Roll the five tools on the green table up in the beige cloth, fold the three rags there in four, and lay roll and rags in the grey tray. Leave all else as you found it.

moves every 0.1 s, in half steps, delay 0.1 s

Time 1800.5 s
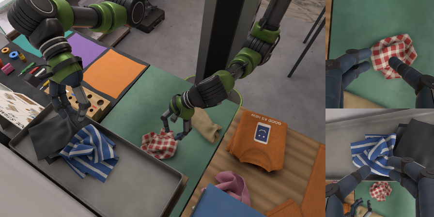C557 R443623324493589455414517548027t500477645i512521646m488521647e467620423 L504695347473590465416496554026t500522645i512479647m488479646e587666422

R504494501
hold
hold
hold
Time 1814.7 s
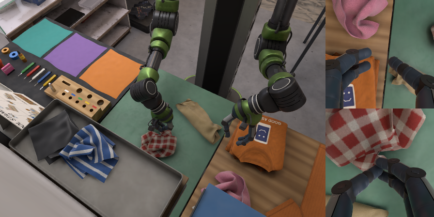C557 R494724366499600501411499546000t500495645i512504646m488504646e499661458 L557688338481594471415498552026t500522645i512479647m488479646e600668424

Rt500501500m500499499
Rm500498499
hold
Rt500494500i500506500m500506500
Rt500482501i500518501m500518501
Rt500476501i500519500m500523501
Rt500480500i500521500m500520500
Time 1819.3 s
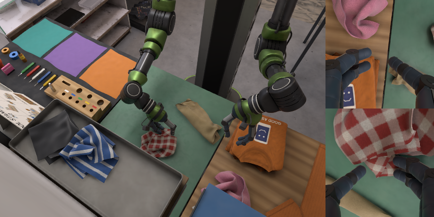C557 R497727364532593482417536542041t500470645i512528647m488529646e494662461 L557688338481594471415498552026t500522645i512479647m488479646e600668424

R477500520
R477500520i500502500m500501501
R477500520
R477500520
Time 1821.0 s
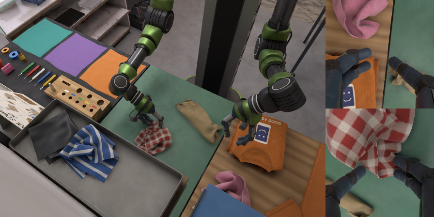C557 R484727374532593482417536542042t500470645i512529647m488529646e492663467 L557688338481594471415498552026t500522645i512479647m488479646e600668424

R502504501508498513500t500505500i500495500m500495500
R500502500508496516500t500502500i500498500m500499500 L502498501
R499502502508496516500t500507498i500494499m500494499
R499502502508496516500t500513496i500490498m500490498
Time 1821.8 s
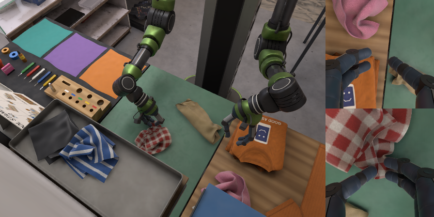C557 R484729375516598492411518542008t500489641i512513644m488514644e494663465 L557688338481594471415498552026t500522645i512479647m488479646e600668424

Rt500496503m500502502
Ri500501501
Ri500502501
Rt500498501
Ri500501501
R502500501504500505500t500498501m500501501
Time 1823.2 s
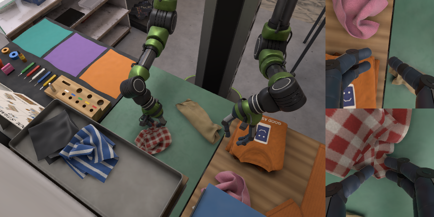C557 R484729374500600500409500541016t500483645i512515646m488516646e496663463 L557688338481594471415498552026t500522645i512479647m488479646e600667424

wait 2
R502504504t500501500m500499500
Rt500506498i500496499m500496499
R503504502t500511496i500492497m500492497
R503504502t500513494i500490496m500490496
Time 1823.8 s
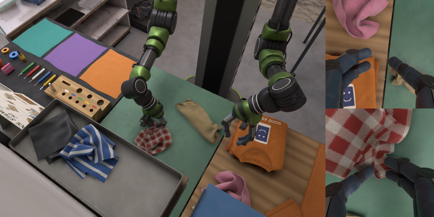C557 R484730374499600500409499541011t500486644i512514646m488514646e496663463 L557688338481594471415498552026t500522645i512479647m488479646e600668424

Rt500510496i500491497m500491497
R503502502
R503500502t500504499
R504500501t500504499i500497499m500495499
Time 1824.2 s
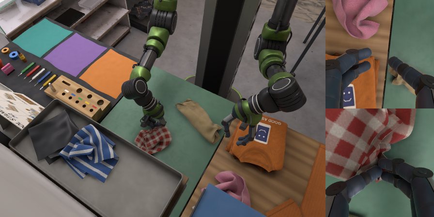C557 R485730374499600501409499541000t500495640i512506643m488508643e496663463 L557688338481594471415498552026t500522645i512479647m488479646e600668424

Ri500497499
R504500501t500504499i500496499
Rt500504499m500495499
R504500501m500495498
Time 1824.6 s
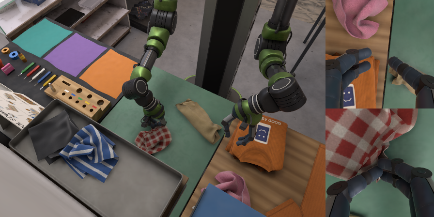C557 R485730374499600501409499541000t500496641i512505643m488507644e496663463 L557688338481594471415498552026t500522645i512479647m488479646e600668424

Rt500505498i500496499m500494498
Ri500495499
R502500501
Rt500505498m500494498
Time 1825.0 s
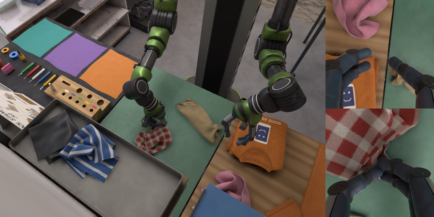C557 R486730374499600501409499541000t500496641i512504644m488506644e497663463 L557688338481594471415498552026t500522645i512479647m488479646e600668424

Rt500506498
Rm500494498
Ri500495498m500493498
hold
R500494500t500506497i500494498
R501484498t500507497
R501478498m500493497
R503474500
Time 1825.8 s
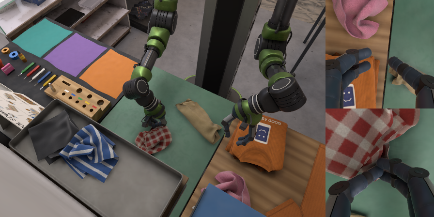C557 R486729374499600501409499541000t500497641i512504644m488505645e497663462 L557688338481594471415498552026t500522645i512479647m488479646e600668424

R503474500i500494497m500494497
R502472497
R502472497t500495504i500501502m500501502
R501474498t500497504i500500502m500500502
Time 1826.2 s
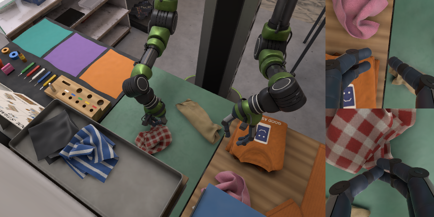C557 R487724373499600500409499541000t500497642i512504644m488504644e497663462 L557688338481594471415498552026t500522645i512479647m488479646e600668424

R500482500t500498503i500499502m500499502
Rt500502502i500496501m500496501
Rt500502499i500498499m500498499
Rt500502499i500498499m500498499
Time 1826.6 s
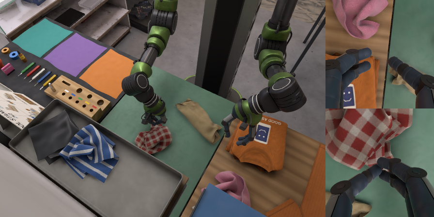C557 R487721373499600500409499541000t500495646i512504647m488504647e497663462 L557688338481594471415498552026t500522645i512479647m488479646e600668424

Rt500500499i500500499m500500499
Rt500502499i500498499m500498499
hold
Rt500503499
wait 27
R497494500497502500500
R496488499t500497500i500503500m500503500
R492484497494504501500t500485501i500514501m500514501
R492484497494504501500t500476501i500523500m500520500
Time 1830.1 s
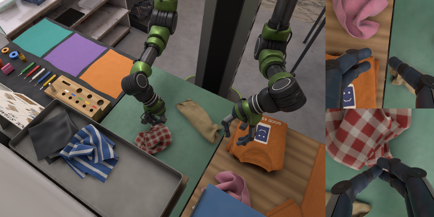C557 R486721372499600500409499541000t500495645i512505647m488505647e497663463 L557688338481594471415498552026t500522645i512479647m488479646e600668424

R492486497494504501500t500477500i500523500m500522500
R492486497494504501500
R491486496494504501500m500509500
R491486496494504501500
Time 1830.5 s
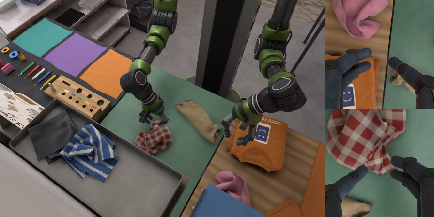C557 R485718371499600496410500544041t500470645i512528647m488527647e497663464 L557688338481594471415498552026t500522645i512479647m488479646e600668424

R492488494494504501500
R494488495494504501500
R494490495494504501500
R492490497494504501500
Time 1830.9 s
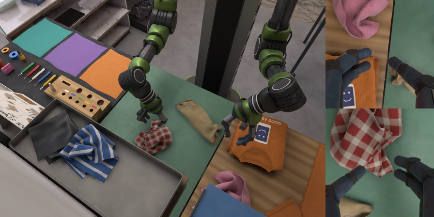C557 R483716370498600493411501546044t500469645i512530647m488530647e497663464 L557688338481594471415498552026t500522645i512479647m488479646e600668424

R491490496494504501500
R492490494494506501500
R492492494494506501500
R494494495494508501500
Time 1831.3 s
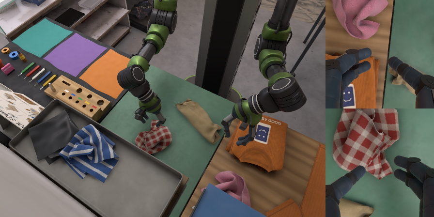C557 R482715369497599490413503549044t500469645i512530647m488530647e496663465 L557688338481594471415498552026t500522645i512479647m488479646e600668424

R494494495496508502500
R492492494496508502500
R493492492496508502500
R493492492494508501500
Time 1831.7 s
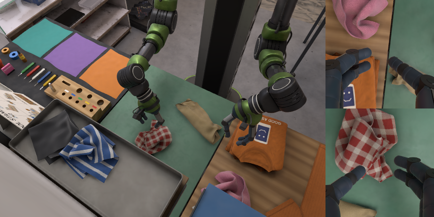C557 R481714368496599488415503552044t500469645i512530647m488530647e497664465 L557688338481594471415498552026t500522645i512479647m488479646e600668424

R493494492494508501500
R492494494494508501500
R492496494494508501500
R492496494494508501500
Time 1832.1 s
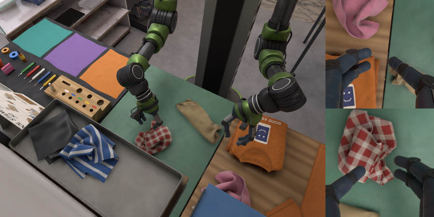C557 R479713366495599485418504556044t500469645i512530647m488530647e497664466 L557688338481594471415498552026t500522645i512479647m488479646e600668424

R493496492495508504500
R493496492495508504500
R494496491496508502500
R493496492494508501500
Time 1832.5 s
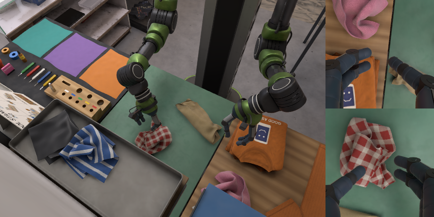C557 R478712364493598482420505560044t500469645i512530647m488530647e497664466 L557688338481594471415498552026t500522645i512479647m488479646e600668424

R495498494
hold
hold
hold
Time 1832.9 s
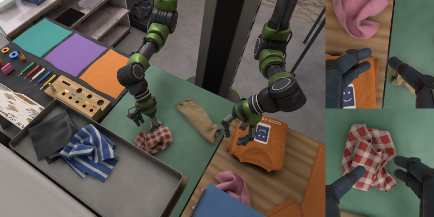C557 R477712363492598481422506562044t500469645i512530647m488530647e497664466 L557688338481594471415498552026t500522645i512479647m488479646e600668424

R504500498502488501500t500503501i500497500m500497500
R508504496506474502500t500504499i500496499m500496499
R509506494508464503500t500503500i500497500m500498500
R509508494509462504500t500505499i500495499m500495499
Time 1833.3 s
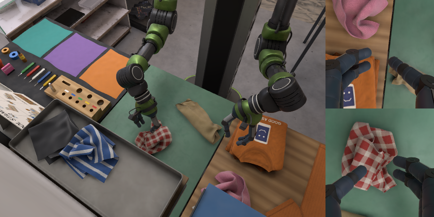C557 R478713362493598482415504553038t500472645i512527646m488527646e496663463 L557688338481594471415498552026t500522645i512479647m488479646e600668424

R508508493509462504500t500500501i500499500m500500501
R510508493510462503500m500501500
R509510494510462503500i500502500m500502500
R509510494509462502500t500499500
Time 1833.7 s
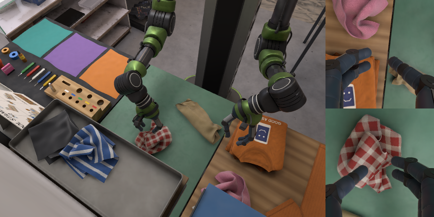C557 R479715361494599486406500535036t500473646i512526646m488527647e494661458 L557688338481594471415498552026t500522645i512479647m488479646e600668424

R508510496509462502500
R509508494509462504500
R508508496509462504500
R508510496509464504500
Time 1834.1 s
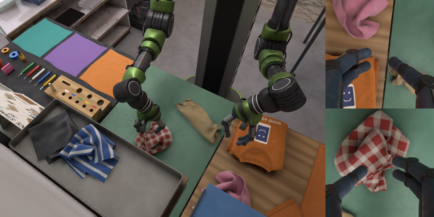C557 R481717360495599491401496510038t500472646i512527646m488527646e493656449 L557688338481594471415498552026t500522645i512479647m488479646e600668424

R507510498509464502500
R508510496508466499500
R508510496507466498500
R510510497507468498500
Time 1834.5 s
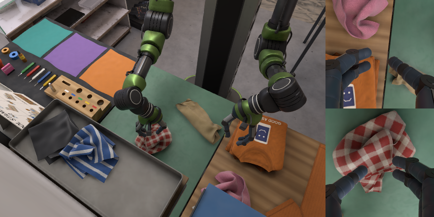C557 R482719359496600495401496488038t500472646i512527646m488527646e491651442 L557688338481594471415498552026t500522645i512479647m488479646e600668424

R508510499507468498500
R507510498507466498500
R506512499507466498500
R503514500505468496500
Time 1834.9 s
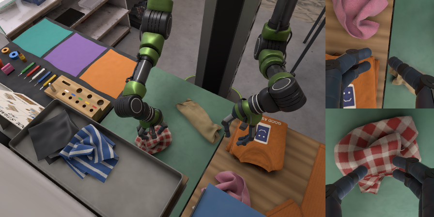C557 R484721358498600498405498469038t500472646i512527646m488527646e490645435 L557688338481594471415498552026t500522645i512479647m488479646e600668424

R502516501504478498500
R500518503
R500522503
R500522503
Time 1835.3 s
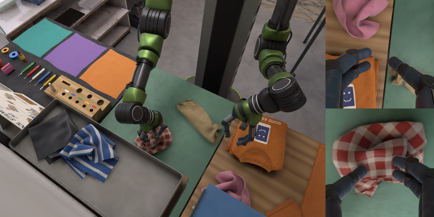C557 R484724358499600500409499459038t500472646i512527646m488527646e490641430 L557688338481594471415498552026t500522645i512479647m488479646e600668424

R500516503
hold
hold
hold
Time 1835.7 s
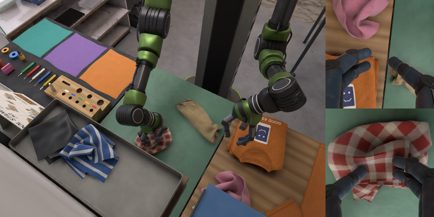C557 R484727358499600500409499460038t500472646i512527646m488527646e489638428 L557688338481594471415498552026t500522645i512479647m488479646e600668424

hold
hold
hold
R499498504
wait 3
Rt500504500i500497500m500496500
Rt500505500i500496500
Rt500505500m500495500
R502496504t500505500i500496500m500495500
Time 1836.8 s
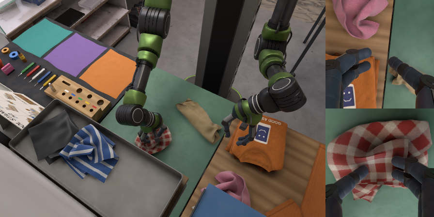C557 R484727358499600500409499460032t500476646i512525646m488524646e489639429 L557688338481594471415498552026t500522645i512479647m488479646e600668424

Rt500505500i500496500
Rt500505500i500496500m500495500
Rt500505500i500496500m500495500
Rt500505500i500496500
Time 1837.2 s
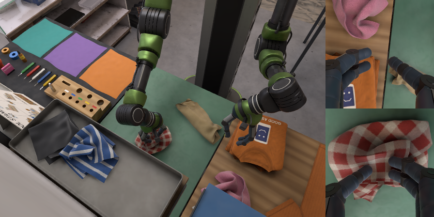C557 R484727358499600500409499460022t500481646i512520646m488519646e489639429 L557688338481594471415498552026t500522645i512479647m488479646e600668424

Rt500505500i500496500m500495500
Rt500505500i500496500m500495500
Rt500505500i500496500m500495500
Rt500505500i500496500m500495500
